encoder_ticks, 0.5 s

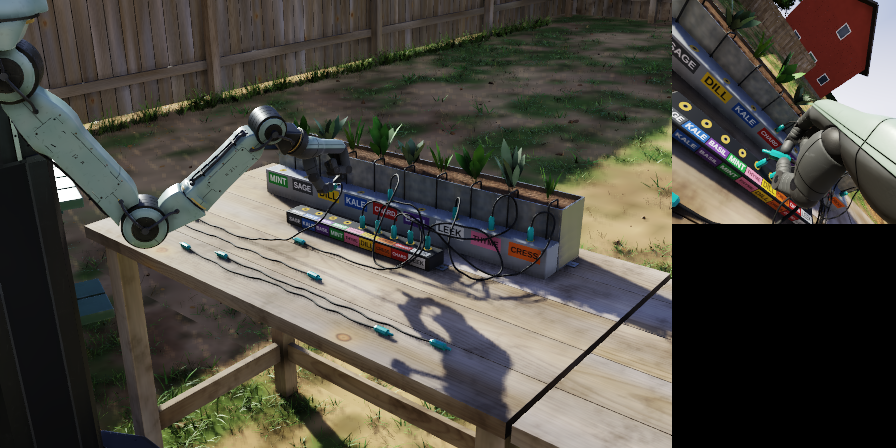R joints -57 26 104 16 -79 -32, 382 600 151, 23 26 -94, -1 96 26, 0, tips 22 41 129, 25 66 132, 8 54 75, -14 52 67. Torso joints 640. Base. Camera 1554 -627 760, -64 67 -38, 73 68 -3
1395,2349,3229,2234,1152,1688,0,22,41,129,25,66,132,8,54,75,-14,52,67,640,0,0,2048

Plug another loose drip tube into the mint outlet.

1405,2316,3200,2425,1254,1199,0,25,63,116,30,45,117,8,55,75,-14,52,67,640,0,0,2048
